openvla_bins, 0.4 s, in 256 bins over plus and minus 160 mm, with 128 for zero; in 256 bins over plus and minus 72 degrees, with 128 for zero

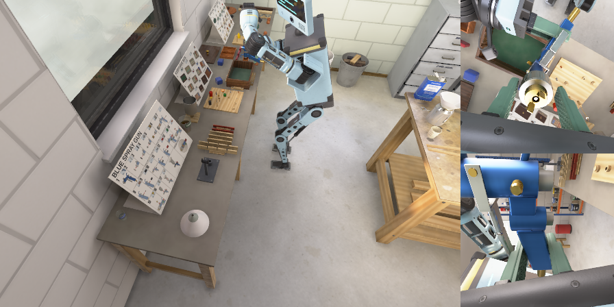R 187 -686 1825, -11 83 -54, -24 51 83, 28. L 113 -785 1746, -1 60 80, 2 80 -60, 54. Base. Camera 2079, 1 -61 -79

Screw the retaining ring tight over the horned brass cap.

128 128 128 128 128 128 1 128 127 128 129 80 64 124 128 128 128
